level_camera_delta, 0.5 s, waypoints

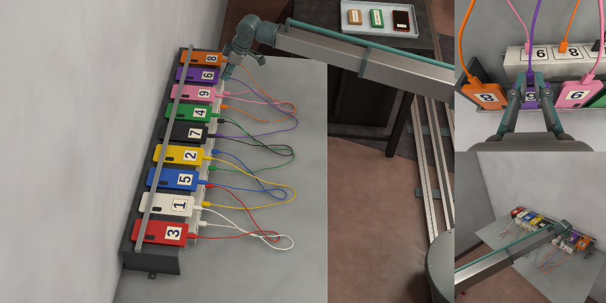R -3 1308 1530, -34 94 4, -12 0 -99, 12. Base. Camera 1434, 0 75 66, 100 0 0

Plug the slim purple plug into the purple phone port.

R481499502500499500488 B500500500
